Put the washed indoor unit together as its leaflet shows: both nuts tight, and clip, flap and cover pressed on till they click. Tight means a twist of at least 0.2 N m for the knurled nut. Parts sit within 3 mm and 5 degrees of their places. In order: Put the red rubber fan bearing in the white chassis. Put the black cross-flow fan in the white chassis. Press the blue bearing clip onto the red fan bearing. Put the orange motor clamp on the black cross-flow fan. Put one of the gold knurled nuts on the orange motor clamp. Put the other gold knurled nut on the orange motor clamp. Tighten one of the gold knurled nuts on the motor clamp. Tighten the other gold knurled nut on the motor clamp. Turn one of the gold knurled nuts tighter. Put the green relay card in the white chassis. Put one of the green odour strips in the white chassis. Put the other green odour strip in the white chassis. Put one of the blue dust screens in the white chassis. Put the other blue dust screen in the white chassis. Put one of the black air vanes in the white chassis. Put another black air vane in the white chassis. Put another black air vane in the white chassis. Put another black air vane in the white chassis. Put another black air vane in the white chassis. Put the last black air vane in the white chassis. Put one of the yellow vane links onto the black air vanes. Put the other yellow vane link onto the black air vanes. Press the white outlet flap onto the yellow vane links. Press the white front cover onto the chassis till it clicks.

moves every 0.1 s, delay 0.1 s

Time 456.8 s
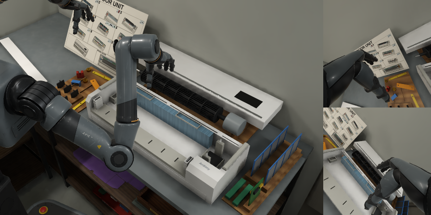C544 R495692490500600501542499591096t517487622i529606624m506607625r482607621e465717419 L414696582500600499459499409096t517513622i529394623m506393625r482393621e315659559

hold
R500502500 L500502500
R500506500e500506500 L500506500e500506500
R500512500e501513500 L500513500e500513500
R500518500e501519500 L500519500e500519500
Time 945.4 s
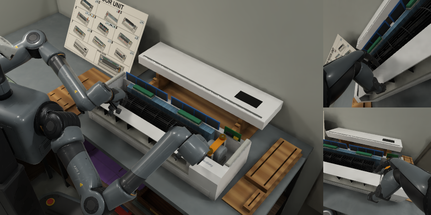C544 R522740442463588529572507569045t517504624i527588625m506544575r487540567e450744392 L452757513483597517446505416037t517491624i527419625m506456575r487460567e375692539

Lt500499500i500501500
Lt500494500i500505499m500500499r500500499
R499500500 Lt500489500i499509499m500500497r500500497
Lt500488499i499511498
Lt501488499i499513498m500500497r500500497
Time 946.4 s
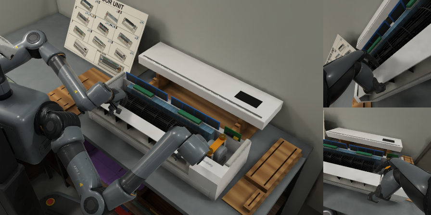C544 R521740442462588529572508569045t517504624i527588625m506544575r487540567e450744392 L452757513483597517447505416035t516490623i526421625m506456568r487460560e376692539

hold
hold
L500498500m500499498r500499498
hold
L500497500
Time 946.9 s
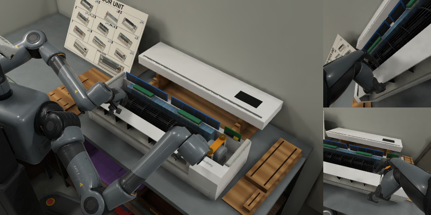C544 R521740442462588529572508569045t517504624i527588625m506544575r487540567e450744392 L452756513482597517447505416035t516490624i526421625m506455565r487458557e376692539

hold
hold
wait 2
Rt519488499i500503501m500497504r500498505
Ri500505500m500502509r500502510
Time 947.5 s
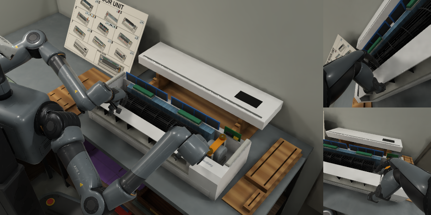C544 R521740442462588529572508569046t517504624i527588625m506544575r487540567e450744392 L452756513482597517447505416035t516490624i526422625m506455564r487458556e376692539

Rt520490498i501505500m500504511r500503510
Rt520497496i500506499m500505511r500504510
Rt520500496i500504500m500507511r500505510
Rt520501495i500504500m500508510r500506510
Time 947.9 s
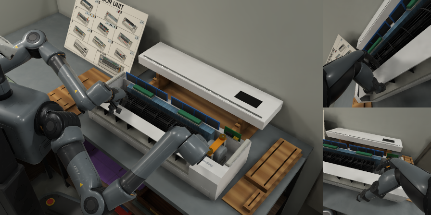C544 R521740442462588529572508569062t545492621i528595625m506547588r487543580e450744392 L452756513483597517447505416034t516490623i526423625m506455564r487458556e376692539

Rt519501493i500503500m500509510r500507510 Lt502493500i499505500m500500501r500500501
Rt519502492i500504499m500510509r499508510 Lt501493500i500505500m500501502r500500502
Rt519503491i501505499m500511509r499509509 Lt501493499
Rt518503490m500512508r499510509 L499503500t501492499i499507499
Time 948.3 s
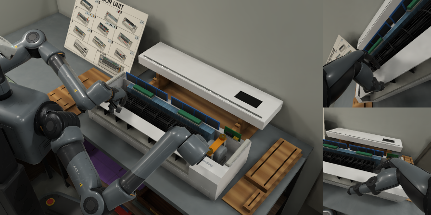C544 R521740442463588529572507569069t570494613i528600625m506558601r486552593e450744392 L452755513483597517446505416026t516484623i526428625m506456566r487458558e375692539

Rt517504489i500503499m500513507r499511508 Lt501492499
Rt516505488i500503499m500514506r499512507 Lt501493499i499508498m500499499r500500499
R501499502500499499500t515505487m500515505r499513506
R504499514500497497500t515505486m500512505r499510505 Lt502498500i500503499m500500501r500500501
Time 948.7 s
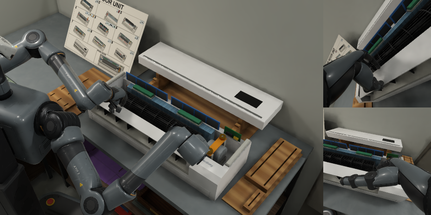C544 R521740442463588529572507569074t592499599i529605624m506575610r485566603e450744392 L452755513483597517447505416023t516481623i526428625m506455566r487458558e375692539

R507499527500495494500t514506485m500509504r499507505 Lt501507501i501492500m500501505r500501505
R510499539500493491500t513507485m500506504r500505504 Lt501514501i501485500m500500506r500502508
R512498548500492489500t511508484m500505504r500504504 Lt501515501i502484501m500500506r500502507
R513499552500491488500t510508483m500505503r500504504 Lt501516500i501490500m500500505
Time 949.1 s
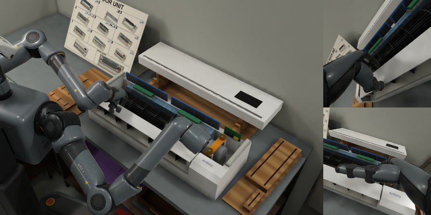C544 R525740456470592526566500576074t609506580i529606623m506587616r485575609e454744395 L452755513483597517447505416032t516485623i527417625m506456570r487460564e375692539

R514499552500491488500t509508483m500505503r500504504 L499500499t501511499i500497500r500500502
R513498551500491488500t508508482m500505503r500505503e521490515 L500486499500501500500t500502500
R513498551501491488500t506509482m500505503r500505503e521489516 L497474502499502500500t500498500m500500501e492480502
R513498551501491488500t504509483m500505503r500505503e521489518 L485473512498507499500e477472515
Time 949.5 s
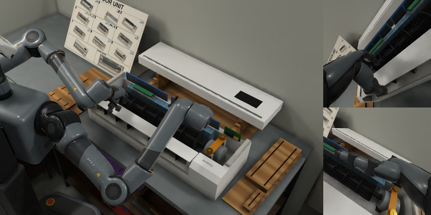C544 R532739478482596522553491584067t621517558i529606623m506593620r484581614e464741402 L452752513483597517446505416048t517499623i527412625m506456574r487460567e375691539

R513498552501491488500m500505502r500505503 L473477523497512499500e462479532
R512498553501490487500t501503494m500506502r500505503 L464485532496514499500e450490542
R512499552501490487500m500506502r500505502 L460493537496514499500e442501544
R513499551501491488500m500506501r500506502 L458497537496514500500e438512541
